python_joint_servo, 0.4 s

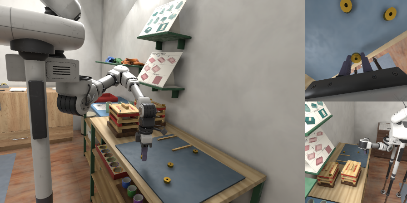R joints -40 108 101 141 87 69 -74, 514 -144 64, 0 0 -100, -41 -91 0, 28. Torso joints 646. Base. Camera 116 -753 490, 55 80 -21, 83 -55 9
arm.servo_j([-0.701, 1.893, 1.762, 2.454, 1.510, 1.200, -1.293])
arm.gripper.move(0.028)
torso.move(0.646)
base.move(0.000, 0.000, 0.000)

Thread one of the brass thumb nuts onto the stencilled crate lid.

arm.servo_j([-1.036, 1.897, 1.621, 2.419, 1.391, 1.290, -1.466])
arm.gripper.move(0.018)
